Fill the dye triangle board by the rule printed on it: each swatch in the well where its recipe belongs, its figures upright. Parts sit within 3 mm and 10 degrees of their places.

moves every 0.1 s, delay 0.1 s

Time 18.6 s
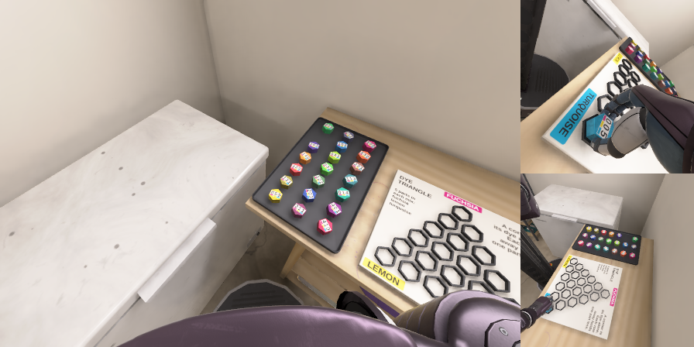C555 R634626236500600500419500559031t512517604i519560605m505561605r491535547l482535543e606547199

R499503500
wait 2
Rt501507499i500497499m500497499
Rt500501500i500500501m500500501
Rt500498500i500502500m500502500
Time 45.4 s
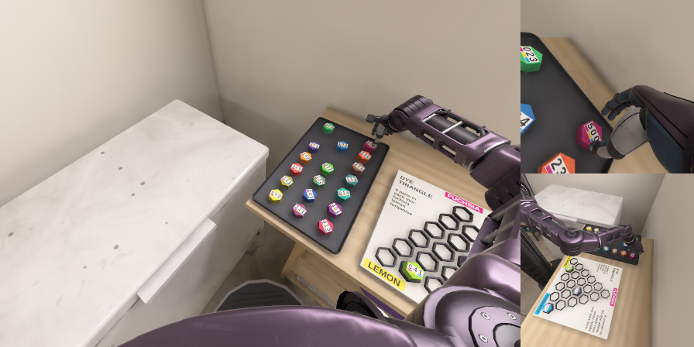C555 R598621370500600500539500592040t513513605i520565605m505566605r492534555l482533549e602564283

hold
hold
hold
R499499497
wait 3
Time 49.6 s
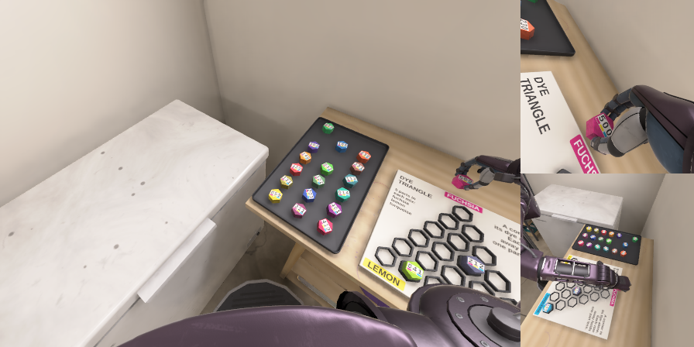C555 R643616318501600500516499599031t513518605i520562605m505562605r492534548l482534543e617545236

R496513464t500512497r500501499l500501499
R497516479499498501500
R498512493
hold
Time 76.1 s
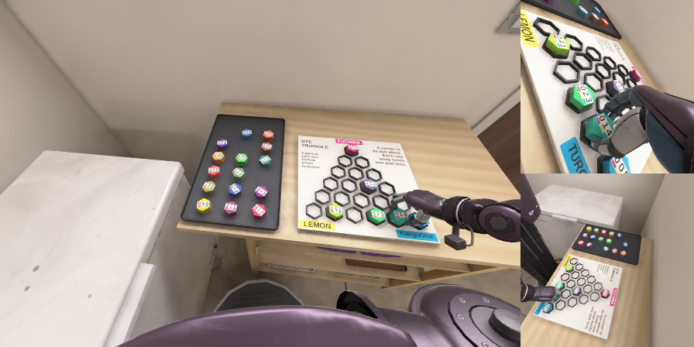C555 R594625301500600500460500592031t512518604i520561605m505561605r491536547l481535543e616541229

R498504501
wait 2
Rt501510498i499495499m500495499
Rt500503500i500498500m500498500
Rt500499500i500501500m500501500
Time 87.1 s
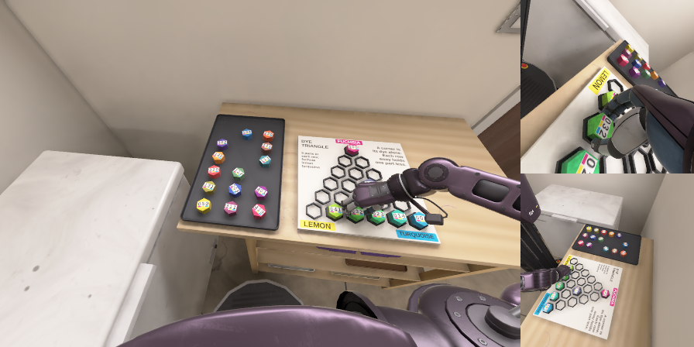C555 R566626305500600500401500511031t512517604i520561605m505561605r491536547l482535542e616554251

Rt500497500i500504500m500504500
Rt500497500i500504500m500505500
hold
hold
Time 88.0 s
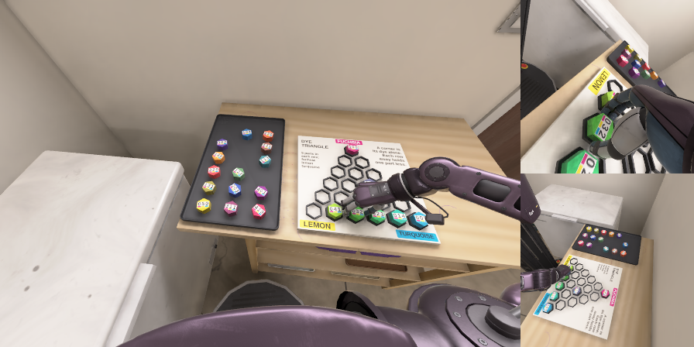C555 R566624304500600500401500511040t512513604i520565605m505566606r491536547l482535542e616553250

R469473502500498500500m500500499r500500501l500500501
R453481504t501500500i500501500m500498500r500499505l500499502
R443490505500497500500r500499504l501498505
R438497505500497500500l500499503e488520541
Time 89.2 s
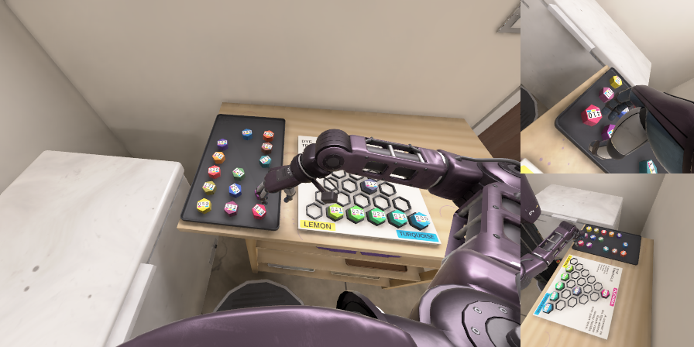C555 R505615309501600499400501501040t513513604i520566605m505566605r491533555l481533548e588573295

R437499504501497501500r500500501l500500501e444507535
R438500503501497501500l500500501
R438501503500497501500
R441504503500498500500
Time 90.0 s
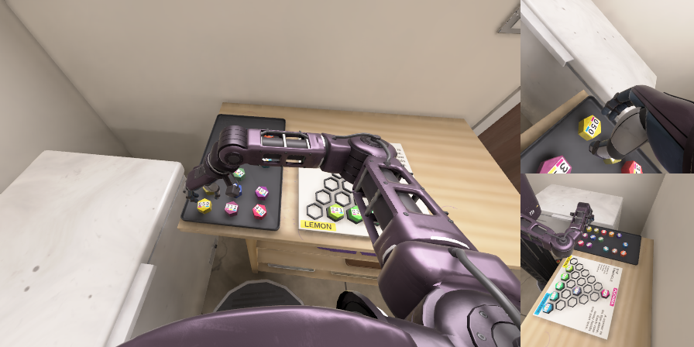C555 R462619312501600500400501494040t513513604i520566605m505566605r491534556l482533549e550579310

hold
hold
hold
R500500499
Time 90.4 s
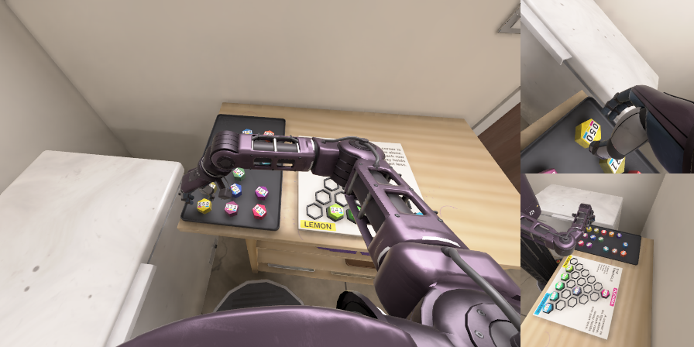C555 R460621312500600500400500494040t513513604i520566605m505566605r491534556l482533549e549580310

hold
R501500498
hold
hold
hold
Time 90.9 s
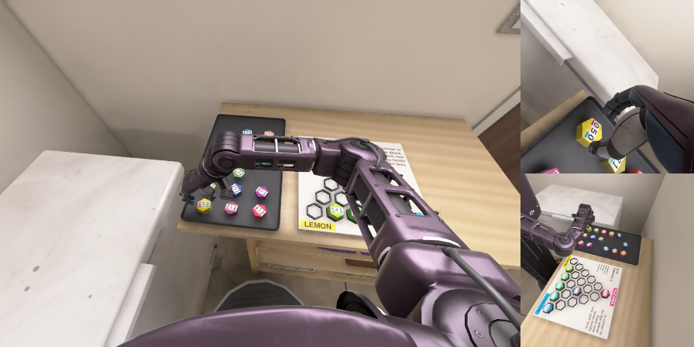C555 R460621312500600500400500494040t513513604i520566605m505566605r491534556l482533549e549580310

R499505499500499500500
R499511498
R499516498
R499516499
R499513500
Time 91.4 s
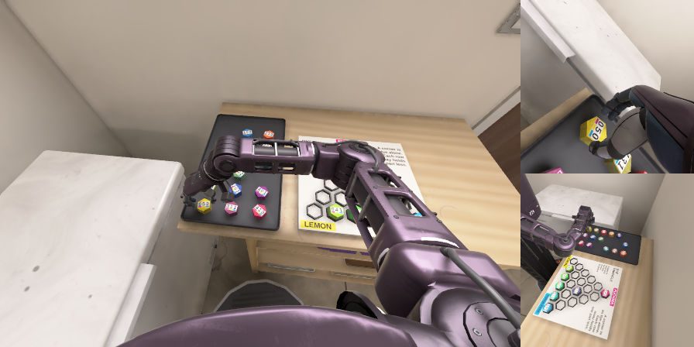C555 R460625311500600500400500493040t513513604i520566605m505566605r491534556l482533549e549583309

R499509499
hold
hold
hold
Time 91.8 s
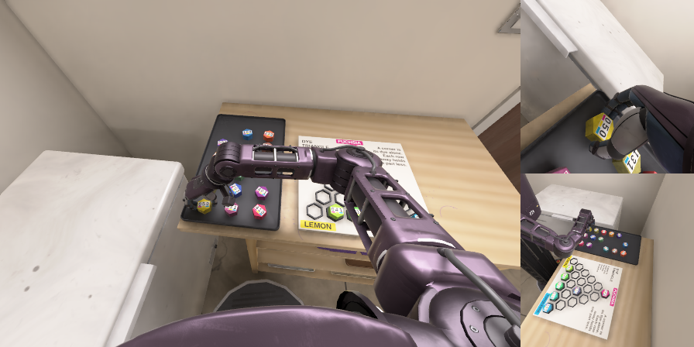C555 R460629311500600500400500493040t513513604i520566605m505566605r491534556l482533549e549584308

Rt500506500i500494500m501494500l500499501
Rt500502500i500498500m501498500
Rt500507499i500497499m500497499r500500499l501500500
Rt500499500i500499500m500495500
Rt500499500i500500501m500495500
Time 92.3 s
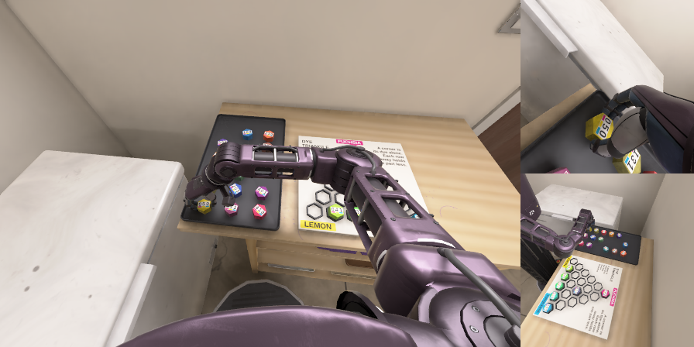C555 R460629311500600500400500493034t513516604i520563605m505563605r491534555l482533550e549584308

Rt500503500i500499500m500499500
Rt501511498i499497499m500499499r500500499l500500499
Rt501517497i499494499m500497499r500500497l500500498
R499499499t501514497m500495498
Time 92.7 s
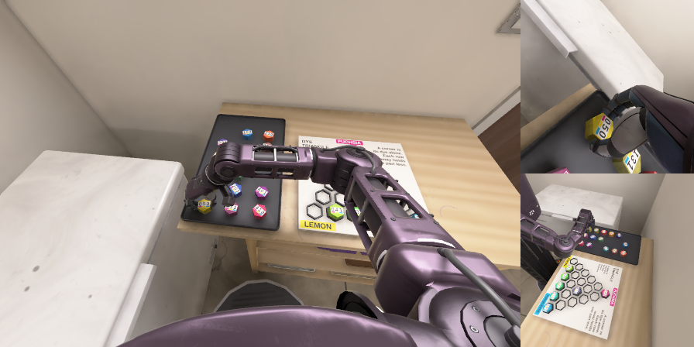C555 R460628311500600500400500493032t513517604i520562605m506562605r492534554l482533549e549584308

R499491499i500492499m499493498l501500498
R501481499m499492498r500500498l501500498
R512472499500501500500t500512498r500500498
R526469498m500493498r500500498l500500498
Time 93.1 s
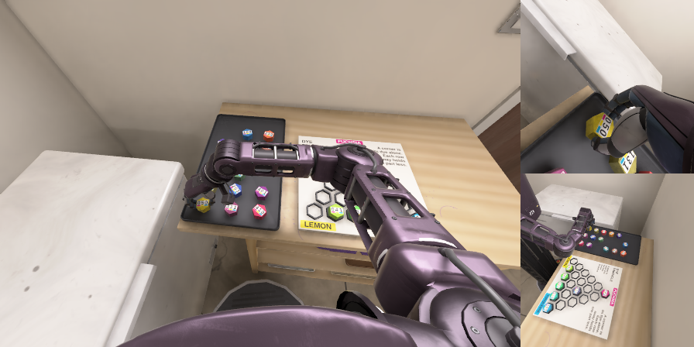C555 R461624311500600500400500493031t513518604i520562605m505562605r492533552l483533546e551581309

R542476497500503500500
R553487497500503500500r500500498l500500498
R560495496500504500500e559489482
R561498496499504500500e559489476
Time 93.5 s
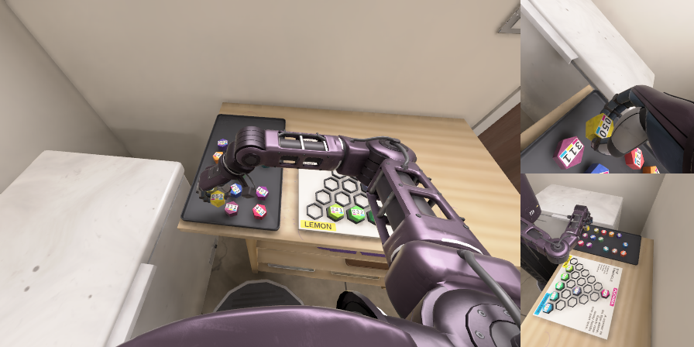C555 R478616311500600501400500497031t512518605i520561605m505561605r492533549l482533544e570577306

R561500496499504499500
R560501496499504499500t501514497i499494499r500501499l500501499
R559501496500504499500
R560500496500504499500
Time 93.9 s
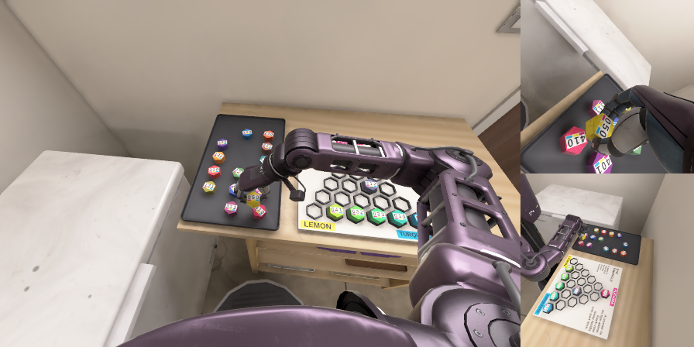C555 R502616309500600500400500503031t512518605i520561605m505561605r492534548l482534543e592573293

R560500496500504500500
R559501496499504500500
R557504496499504500500r500501499l500501500
R551508497500503499500
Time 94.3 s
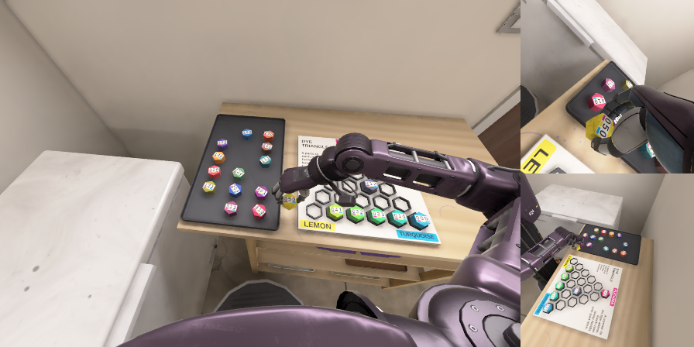C555 R525616308499600500400499508031t512518605i520561605m505561605r492534548l482534543e608566274

R536514498500502499500
R520516499
R507512500r499501500
hold
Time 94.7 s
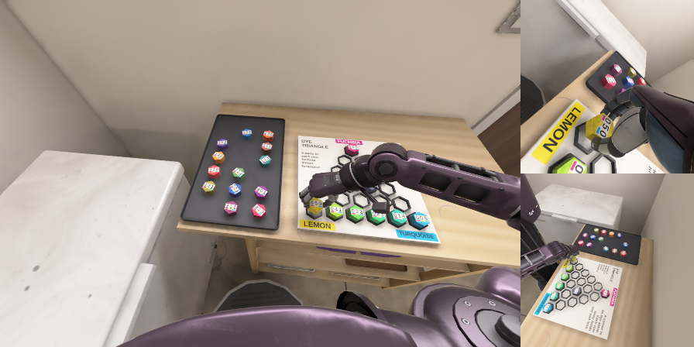C555 R538620307500600500401500511031t512518605i520561605m505561605r492535547l482535543e611563267

hold
hold
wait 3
R498499500
hold
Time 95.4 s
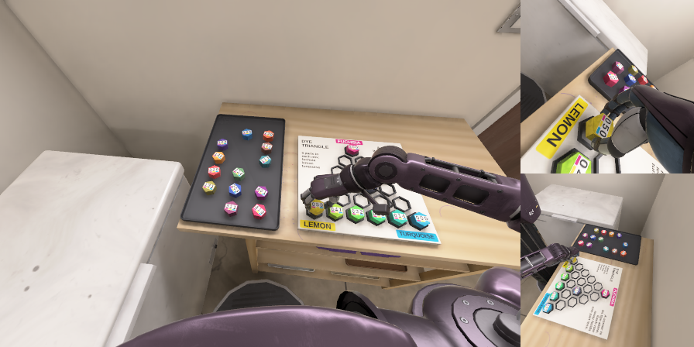C555 R539622307500600500401500511031t512518605i520561605m505561605r491536547l482535543e611563266

hold
R499500500
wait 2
R499503500
R498506500
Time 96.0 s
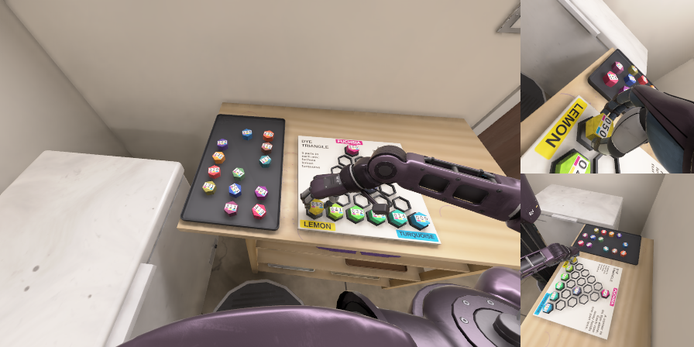C555 R538622308500600500401500511031t512518605i520561605m505561605r491536547l482535543e611563267

R498508500
R499507499
R499507499
R499507499
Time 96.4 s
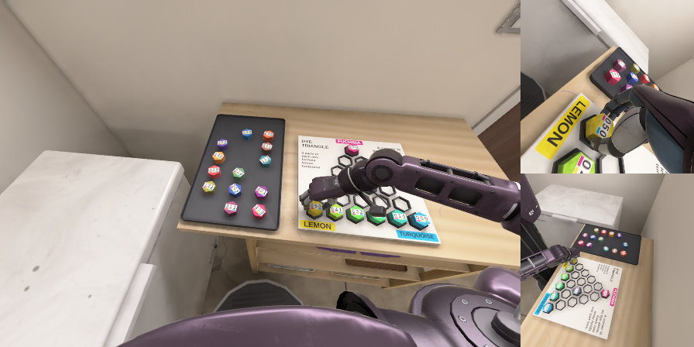C555 R538625308500600500401500511031t512518605i520561605m505561605r491536547l482535543e611565267

R499505500
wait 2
Rt501510498i500495499m500495499
Rt500503500i500498500m500498500
Rt500499500i500501500m500501500
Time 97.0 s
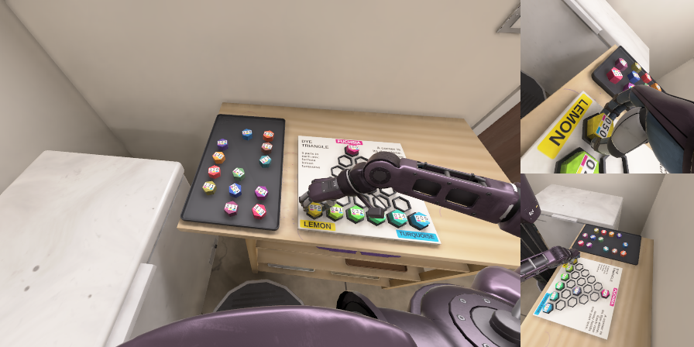C555 R538626308500600500401500511032t512517605i520561605m505561605r491536547l482535543e611565267

Rt500497500i500503500m500503500
Rt500496500i500505500m500504500
hold
Ri500502500r500500501l500500501
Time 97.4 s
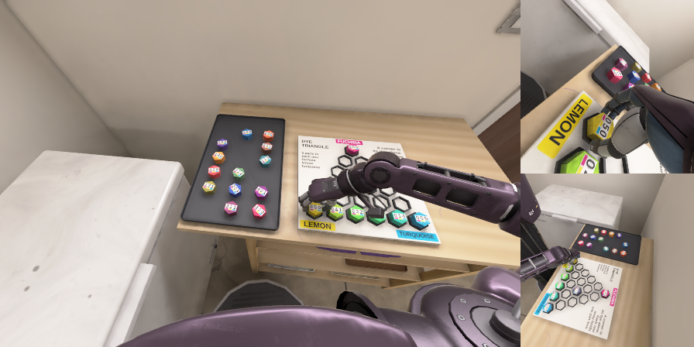C555 R538626308500600500401500511038t512514605i520565605m505565605r491536547l482535543e611565267

Rr500499504l500500503
R499498500r500499503l500498504
R499490500r500499505l500499502
R498481501500501500500r500499504l501498503
R491474511500504500500r500499504
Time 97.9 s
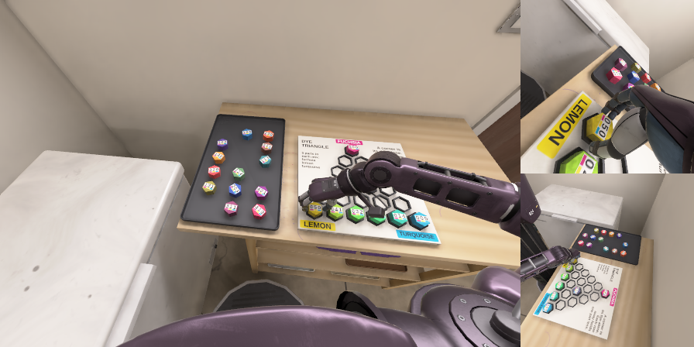C555 R538624308500600500401500511041t512512605i520566605m505566605r491534552l481534547e611564267

R483473523500507500500r500500502l501499502
R474480537500511500500r500500501l500500502e484504532
R469490546500513500500e477507540
R466497551500515500500
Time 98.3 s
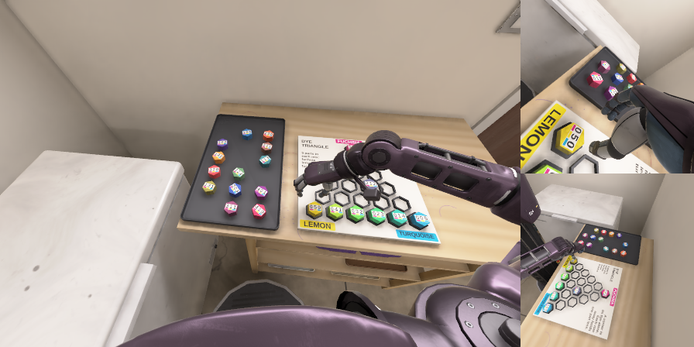C555 R531615318500600500402500522041t512512605i520566605m505566605r491534555l482533549e605565278

R466499551500515500500
R466499551501515500500
R466500550501515500500
R466500551501515500500
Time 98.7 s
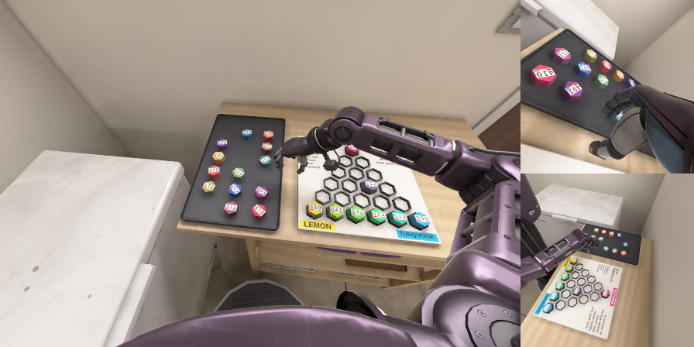C555 R519615338500600499409500540041t512512605i520566605m505566605r491534555l482533550e592569294

R466500550501515500500
R466500551501515500500
R465500551502516499500
R466501551502516499500e449498525
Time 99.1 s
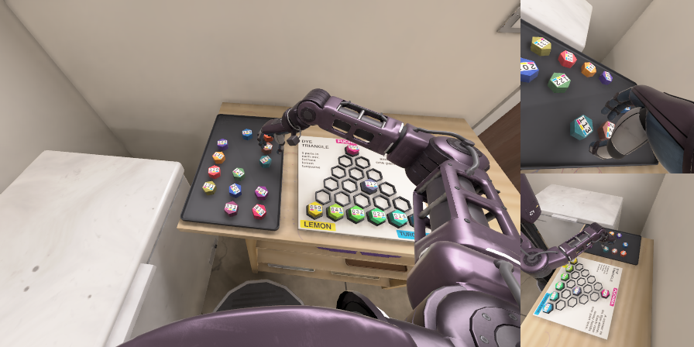C555 R505615358500600499419501558041t512512605i520566605m505566605r491534555l482533550e574571306

R466501550502515500500e446495522
R468505548501514500500
R470509544501513500500
R479514531501510500500
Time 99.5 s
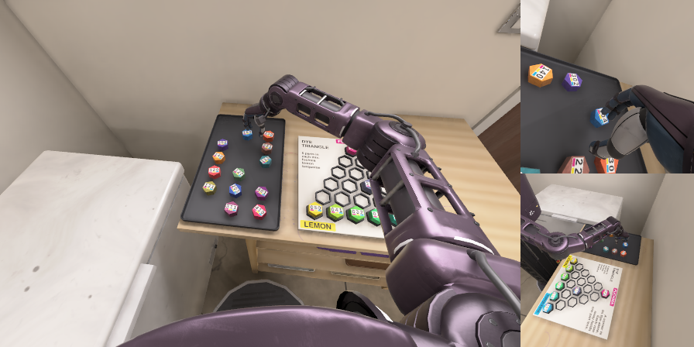C555 R493616378500600499432501573041t512512605i520566605m505566605r491534555l482533550e551570313

R487515519502506499500
R495511508502503499500
hold
hold
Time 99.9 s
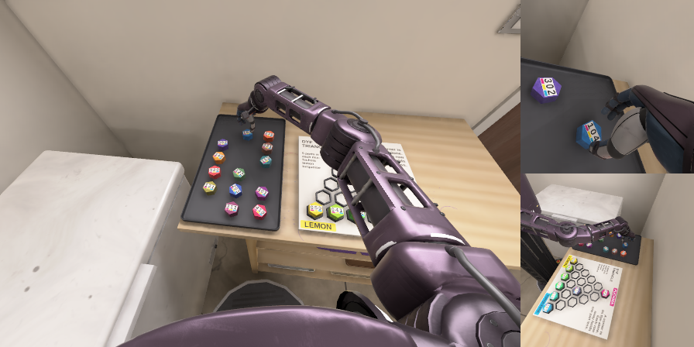C555 R488621385500600500437501578041t512512605i520566605m505566605r491534555l482533550e542571314

hold
hold
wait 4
R500506499
R500512499
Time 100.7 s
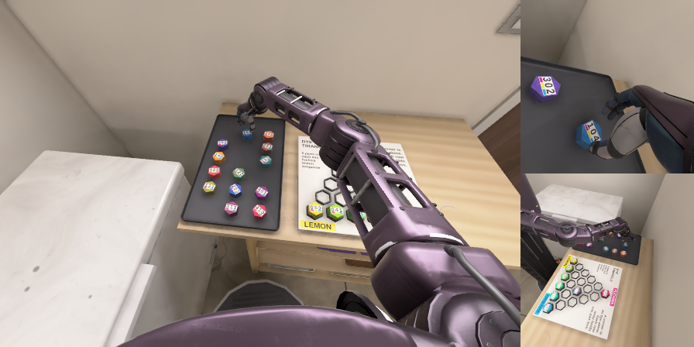C555 R488621385500600500437500578041t512512605i520566605m505566605r491534555l482533550e542571314

R499515499
R498514499
R499512499
R499509499
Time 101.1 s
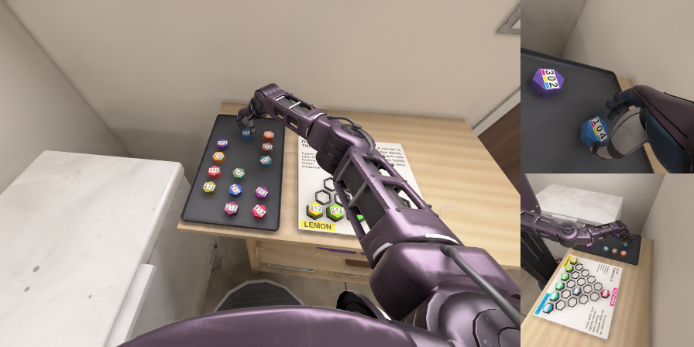C555 R488627385500600500437500578041t512512605i520566605m505566605r491534555l482533550e540574313

R500504499
R499501499
hold
hold
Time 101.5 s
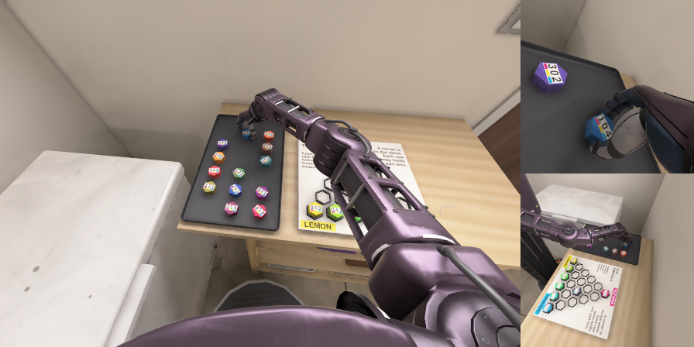C555 R488629385500600500437500578041t512512605i520566605m505566605r491534555l482533550e540575313

Rt500506500i500494500m500494500
Rt500502500i500498500m500498500
Rt501507499i500496499m500496499l501500499
Rt500501500i500494500m500494500l501500500
Ri500495500m500495500
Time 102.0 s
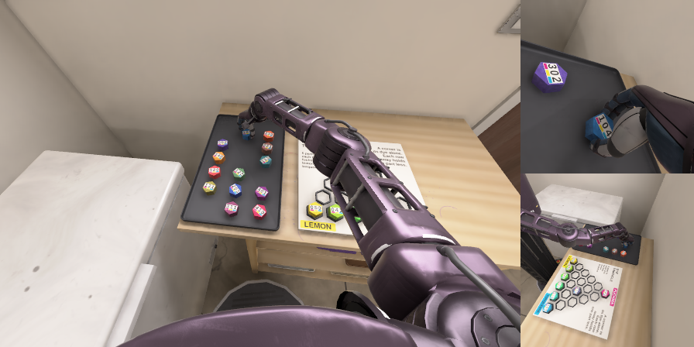C555 R488629385500600500437500578034t513516605i520563605m505562605r491534555l482533550e540575313

Rt500504500i500499500m500499500
Rt501512498i499500499m500499499r500500499l500500499
Rt502518496i499497499m500497498r500500497l500500498
R499498499t501515497i499495499m499495498
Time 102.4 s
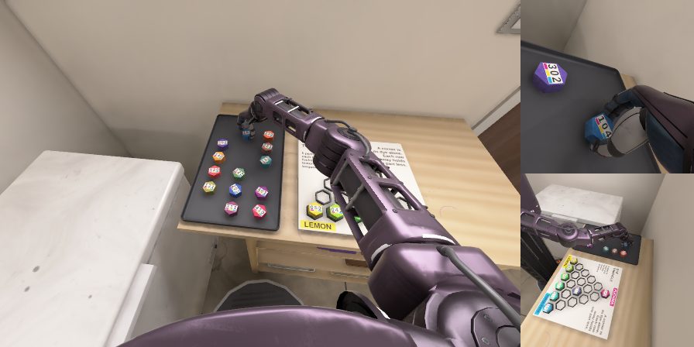C555 R488629385500600500437500578032t513517605i520562605m506562606r491534555l482533549e540575313

R499490499i499491498m499491497l501500498
R501481498500501500500r500500498l501501498
R510472493r500500498
R521469485500501500500t501514497i500493499m500493498r500500498l500500498
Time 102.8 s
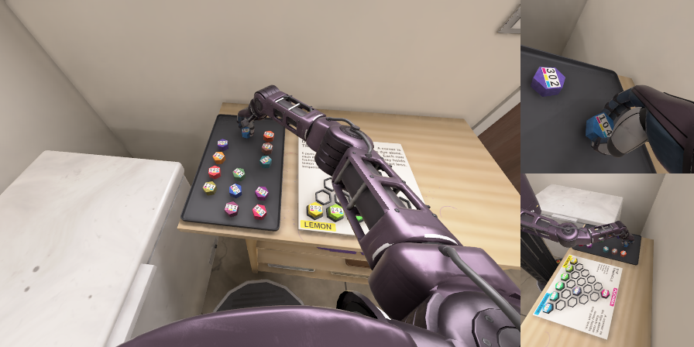C555 R489624385500600500438500578031t513518605i520561605m505561605r492534552l483533547e544572313

R535475477500502500500e557490494
R544486471500503500500r500500498l500500498e562494488
R549495467499503500500e562498481
R550499466499503500500e558500476
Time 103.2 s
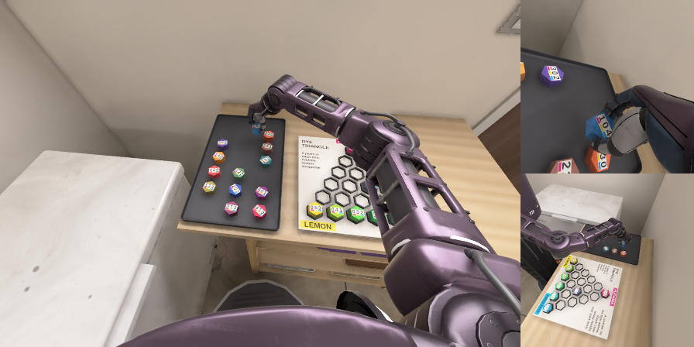C555 R500616378500600501440499580031t513518605i520561605m505561605r492534550l482533545e561570311

R549500467499503500500t500514497r500501498l500501499
R549500467499503500500
R550500467499503500500
R550500467499503500500
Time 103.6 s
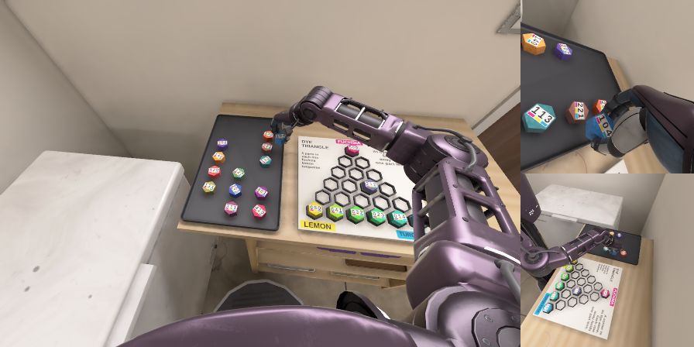C555 R522616363500600501444500583031t512518605i520561605m505561605r492534548l482534543e588569297

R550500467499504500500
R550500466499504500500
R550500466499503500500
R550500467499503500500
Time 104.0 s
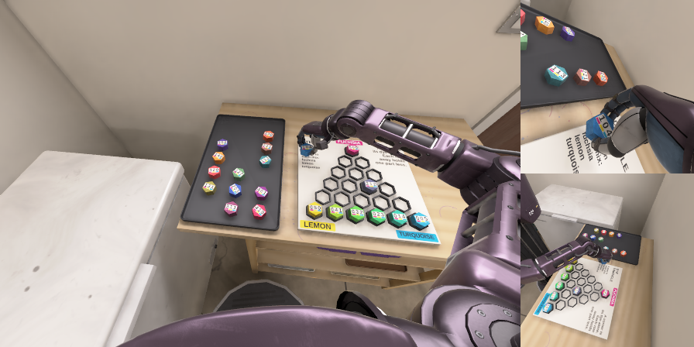C555 R542616351500600500448500585031t512518605i520561605m505561605r492534548l482534543e603566281

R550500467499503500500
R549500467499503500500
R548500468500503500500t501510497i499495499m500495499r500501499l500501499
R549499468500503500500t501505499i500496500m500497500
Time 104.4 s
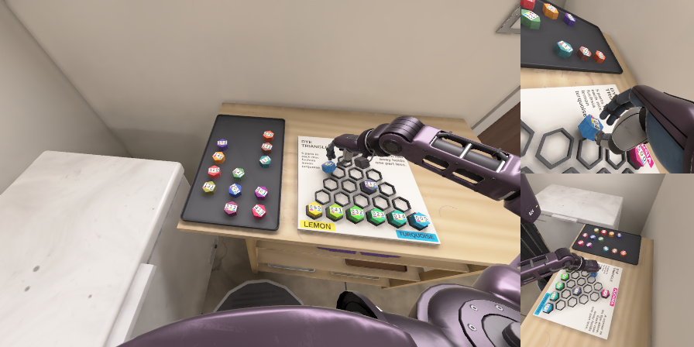C555 R562616338500600500452500587012t513530602i520555604m505555603r492534547l482534543e613559263

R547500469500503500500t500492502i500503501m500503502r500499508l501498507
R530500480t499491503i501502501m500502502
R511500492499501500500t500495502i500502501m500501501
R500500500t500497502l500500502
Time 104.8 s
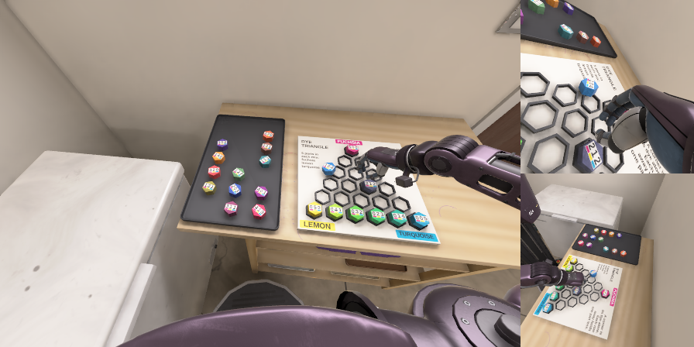C555 R577616329500600501454499589017t513526604i520555605m505555605r492534554l482533549e616553251

Rt500502500
Rt500499500i500499500
Rt500499500
R496500501500499500500t500489500i500509500m500510500
